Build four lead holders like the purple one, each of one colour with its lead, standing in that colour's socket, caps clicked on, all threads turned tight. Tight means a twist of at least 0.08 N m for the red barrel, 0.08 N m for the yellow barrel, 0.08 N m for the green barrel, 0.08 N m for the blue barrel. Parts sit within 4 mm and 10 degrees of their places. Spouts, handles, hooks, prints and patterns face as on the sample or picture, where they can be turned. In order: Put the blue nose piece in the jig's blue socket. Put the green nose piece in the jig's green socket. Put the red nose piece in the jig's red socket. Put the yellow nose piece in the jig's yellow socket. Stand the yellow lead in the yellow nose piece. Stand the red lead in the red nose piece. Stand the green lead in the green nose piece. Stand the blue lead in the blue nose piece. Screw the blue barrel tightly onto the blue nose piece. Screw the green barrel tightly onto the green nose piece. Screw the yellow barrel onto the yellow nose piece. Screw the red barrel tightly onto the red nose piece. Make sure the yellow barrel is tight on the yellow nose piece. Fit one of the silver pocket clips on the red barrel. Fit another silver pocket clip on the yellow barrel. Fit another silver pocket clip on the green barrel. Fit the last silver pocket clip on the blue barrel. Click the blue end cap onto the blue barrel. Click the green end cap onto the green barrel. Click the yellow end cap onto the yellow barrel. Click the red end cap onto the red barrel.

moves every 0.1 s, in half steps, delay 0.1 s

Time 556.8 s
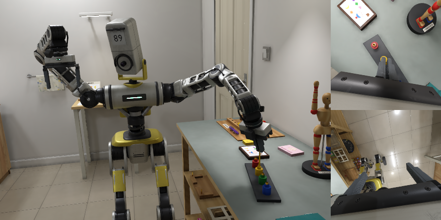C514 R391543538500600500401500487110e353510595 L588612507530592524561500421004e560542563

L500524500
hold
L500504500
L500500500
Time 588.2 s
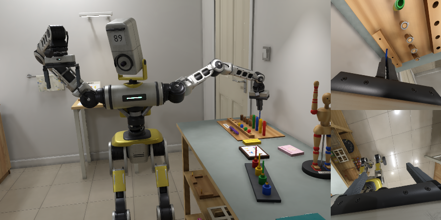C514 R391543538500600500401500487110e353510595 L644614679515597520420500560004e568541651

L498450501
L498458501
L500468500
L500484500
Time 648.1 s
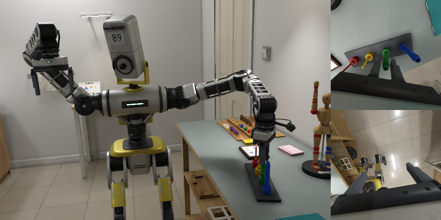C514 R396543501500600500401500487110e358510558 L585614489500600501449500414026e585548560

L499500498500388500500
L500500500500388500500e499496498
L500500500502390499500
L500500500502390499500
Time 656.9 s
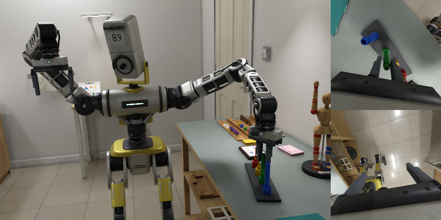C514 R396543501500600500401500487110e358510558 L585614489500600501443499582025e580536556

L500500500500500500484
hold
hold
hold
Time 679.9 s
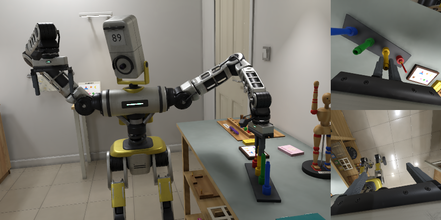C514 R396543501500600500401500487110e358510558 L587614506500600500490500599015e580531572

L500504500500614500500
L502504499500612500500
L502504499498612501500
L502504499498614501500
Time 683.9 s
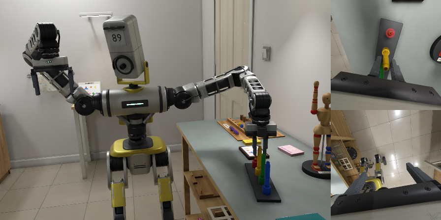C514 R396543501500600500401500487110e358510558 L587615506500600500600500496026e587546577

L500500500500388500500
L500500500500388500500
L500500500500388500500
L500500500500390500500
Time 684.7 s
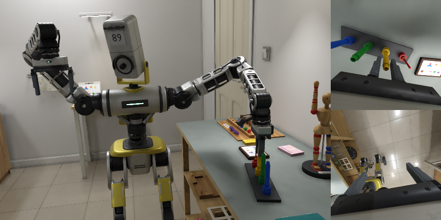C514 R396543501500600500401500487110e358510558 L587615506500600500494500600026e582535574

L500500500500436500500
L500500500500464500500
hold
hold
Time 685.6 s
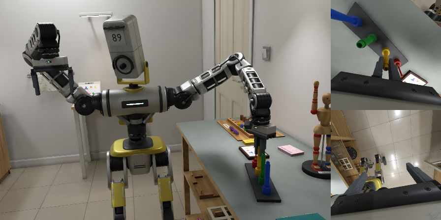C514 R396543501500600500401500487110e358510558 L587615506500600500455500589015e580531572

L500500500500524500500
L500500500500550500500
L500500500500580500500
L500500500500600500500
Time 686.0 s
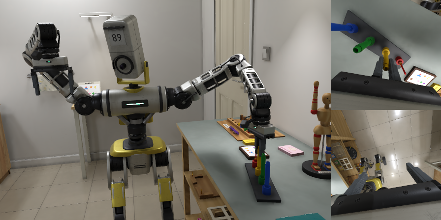C514 R396543501500600500401500487110e358510558 L587615506500600500480500598015e581532573

L500500500500608500500
L500500500500610500500
L500500500500612500500
L500500500500612500500
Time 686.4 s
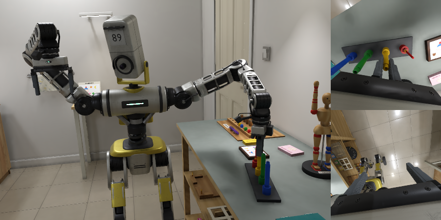C514 R396543501500600500401500487110e358510558 L587615506500600500557500582015e584538575

L500500500500612500500
L500500500500610500500
L500500500500610500500
L500500500500612500500
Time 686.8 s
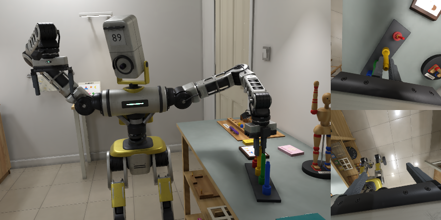C514 R396543501500600500401500487110e358510558 L587615506500600500599500513015e586544577

L500500500500612500500
L500500500500612500500
L500500500500612500500
L500500500500610500500
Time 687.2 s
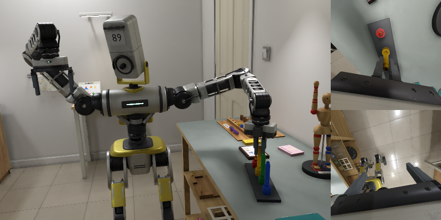C514 R396543501500600500401500487110e358510558 L587615506500600500576500435015e587548577

L500500500500610500500
L500500500500612500500
L500500500500612500500
L500500500500612500500
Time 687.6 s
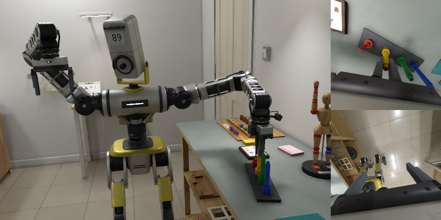C514 R396543501500600500401500487110e358510558 L587615506500600500503500400015e588551578

L500500500500612500500
L500500500500610500500
L500500500500610500500
L500500500500608500500e502512499
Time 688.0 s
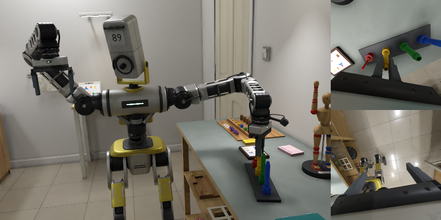C514 R396543501500600500401500487110e358510558 L587615506500600500429500430015e589554578

L500500500500590500500
L500500500500566500511
L500500500500536500500
hold
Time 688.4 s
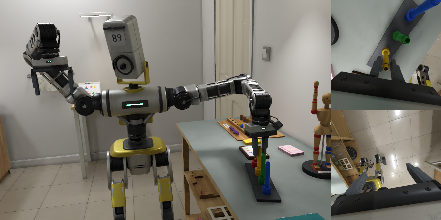C514 R396543501500600500401500487110e358510558 L587615506500600500402500482026e589556578

L500500500500502500500
L500500500500496500500
L500500500500476500500
L500500500500450500500
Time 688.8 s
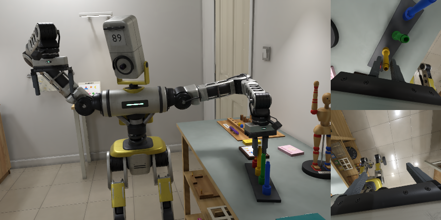C514 R396543501500600500401500487110e358510558 L587615506500600500402500481026e589556578

L500500500500420500500
L499500498500400500500
L499500498500392500500e500498500
L500500500500390500500
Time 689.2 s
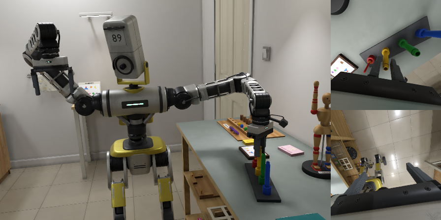C514 R396543501500600500401500487110e358510558 L587615506500600500431500427026e588554578

L501500502500388500500
L500500500500388500500
L500500500500388500500
L500500500500388500500
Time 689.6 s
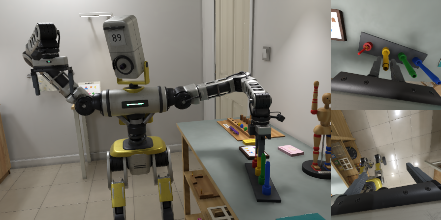C514 R396543501500600500401500487110e358510558 L587615506500600500508500400026e588553578

L502500499500388500500
L500500500500390500500
L500500500500390500500
L500500500500388500500
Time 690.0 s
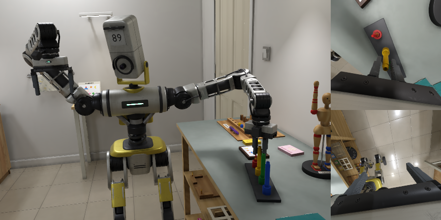C514 R396543501500600500401500487110e358510558 L587615506500600500579500438026e588549577

L500500500500388500500
L500500500500390500500
L500500500500390500500
L500500500500388500500
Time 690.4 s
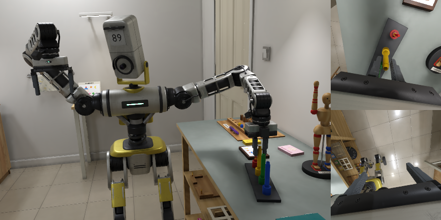C514 R396543501500600500401500487110e358510558 L587615506500600500599500517026e586545577

L500500500499388498500
L500500500500388500500
L500500500500390500500
L500500500500390500500
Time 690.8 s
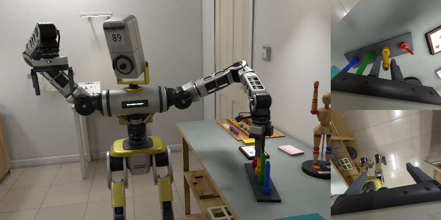C514 R396543501500600500401500487110e358510558 L587615506500600500553500584026e584540576

L498500501500388500500e490478490
L500500500500392500500
L500500500500412500500
L500500500500434500500
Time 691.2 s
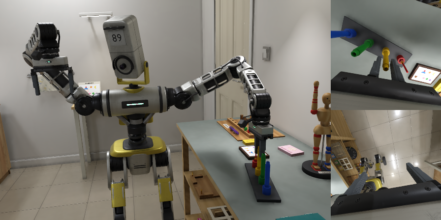C514 R396543501500600500401500487110e358510558 L587615506500600500477500597026e582534574

L500500500500464500500
hold
hold
L500500500500500500483
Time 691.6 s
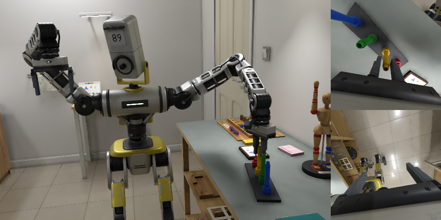C514 R396543501500600500401500487110e358510558 L587615506500600500455500589026e581532572

hold
hold
hold
L500500500500504500494
L500500500500524500500
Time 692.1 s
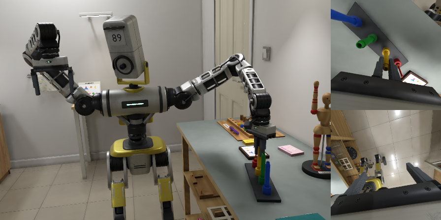C514 R396543501500600500401500487110e358510558 L587615506500600500456500590014e581532572

L500500500500550500500
L500500500500578500500
L500500500500600500500
L500500500500610500500
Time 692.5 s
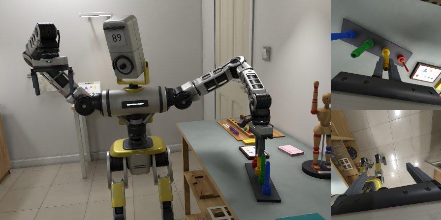C514 R396543501500600500401500487110e358510558 L587615506500600500499500600014e582535574

L500500500500610500500
L500500500500610500500
L500500500500612500500
L500500500500612500500
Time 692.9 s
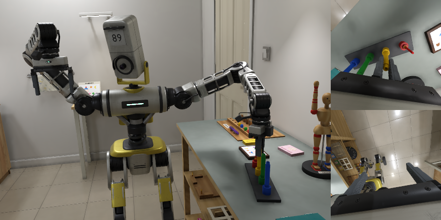C514 R396543501500600500401500487110e358510558 L587615506500600500573500569014e585541576

L500500500500612500500
L500500500500612500500
L500500500500610500500
L500500500500610500500
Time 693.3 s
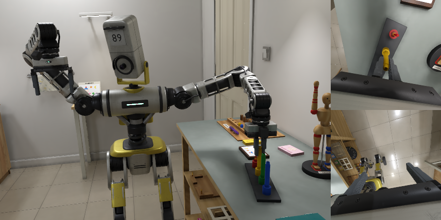C514 R396543501500600500401500487110e358510558 L587615506500600500600500492014e587546577

L500500500500612500500
L500500500500612500500
L500500500500612500500
L500500500500612500500
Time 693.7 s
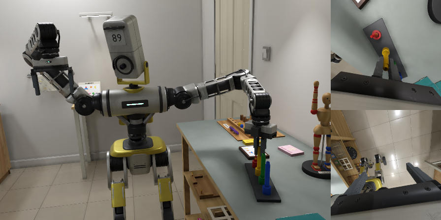C514 R396543501500600500401500487110e358510558 L587615506500600500561500421014e588550578

L500500500500610500500
L500500500500610500500
L500500500500612500500
L500500500500612500500
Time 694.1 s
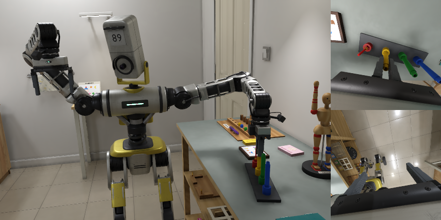C514 R396543501500600500401500487110e358510558 L587615506500600500483500401014e588553578

L500500500500612500500
L500500500500612500500
L500500500500608500500
L500500500500588500500
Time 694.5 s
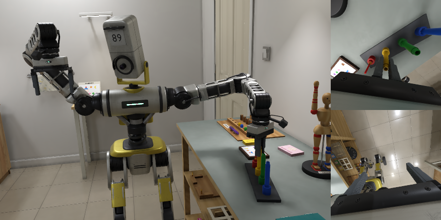C514 R396543501500600500401500487110e358510558 L587615506500600500415500447014e589554578

L500500500500566500512
L500500500500536500500
L500500500500512500500
hold
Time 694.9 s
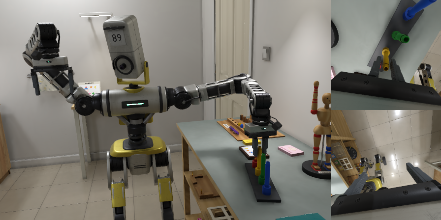C514 R396543501500600500401500487110e358510558 L587615506500600500401500484026e589555578

L500500500500496500500
L500500500500474500500e500502497
L500500500500450500500
L500500500500422500500
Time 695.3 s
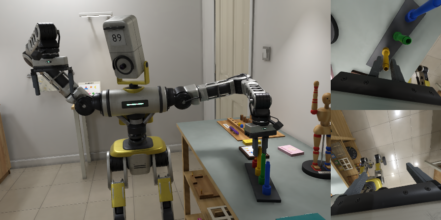C514 R396543501500600500401500487110e358510558 L587615506500600500404500472026e589555578

L499500498500400500500
L499500498500390500500
L500500500500390500500e500498500
L500500500500390500500
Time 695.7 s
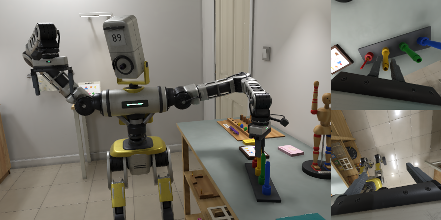C514 R396543501500600500401500487110e358510558 L587615506500600500448500415026e588553578

L500500500500388500500
L500500500500388500500
L500500500500388500500
L500500500500388500500
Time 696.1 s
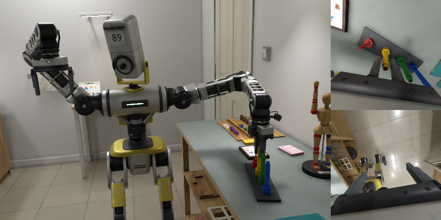C514 R396543501500600500401500487110e358510558 L587615506500600500528500404026e588552578

L500500500500390500500
L500500500500390500500
L500500500500388500500
L500500500500388500500
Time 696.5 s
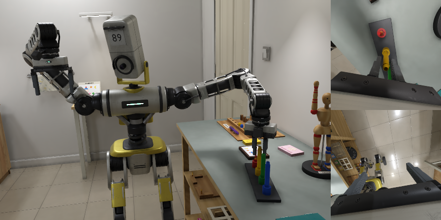C514 R396543501500600500401500487110e358510558 L587615506500600500590500456026e587548577

L500500500500388500500e496488498
L500500500500390500500
L500500500500390500500
L500498500500388500500
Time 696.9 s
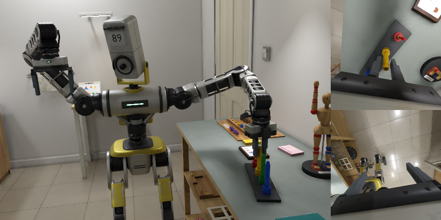C514 R396543501500600500401500487110e358510558 L587615506499600500593500537026e586545577

L500500500500388500500
L500500500500388500500
L500500500502390499500
L500500500500390500500
